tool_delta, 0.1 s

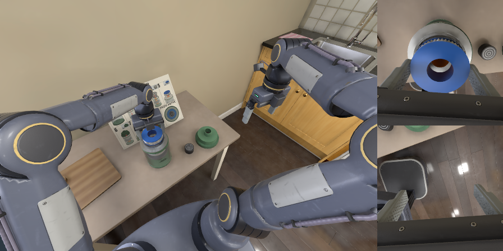R 258 394 385, 0 100 0, 92 0 40, 110. L -163 532 403, 0 100 0, 92 0 40, 91. Base. Camera 748, 0 76 65, 100 0 0

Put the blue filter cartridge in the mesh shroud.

R500500500500500500500 L501499513500500500496 B500500500
